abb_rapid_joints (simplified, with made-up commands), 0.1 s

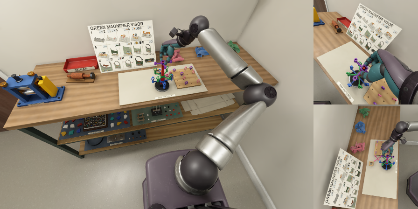R joints 54 75 111 82 -65 73 14, 594 28 212, -16 29 -94, 89 45 -2, 11, tips 15 29 124, 16 66 125, 7 45 63, -10 43 56, -22 42 51. Torso joints 628. Base. Camera 14 143 643, 57 -8 -82, -13 -99 0
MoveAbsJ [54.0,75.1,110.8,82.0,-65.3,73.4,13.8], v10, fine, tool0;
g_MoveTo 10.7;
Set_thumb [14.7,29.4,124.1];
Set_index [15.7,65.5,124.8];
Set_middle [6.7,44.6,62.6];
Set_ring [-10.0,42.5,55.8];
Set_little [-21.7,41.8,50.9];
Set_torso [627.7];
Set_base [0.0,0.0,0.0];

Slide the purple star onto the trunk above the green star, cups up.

MoveAbsJ [52.7,77.5,111.1,78.7,-62.9,75.9,13.7], v150, fine, tool0;
g_MoveTo 0.0;
Set_thumb [17.2,42.7,120.1];
Set_index [17.4,52.9,121.3];
Set_middle [6.7,44.6,62.5];
Set_ring [-10.5,42.1,56.2];
Set_little [-21.0,41.0,51.7];
Set_torso [626.3];
Set_base [-0.1,0.0,0.0];
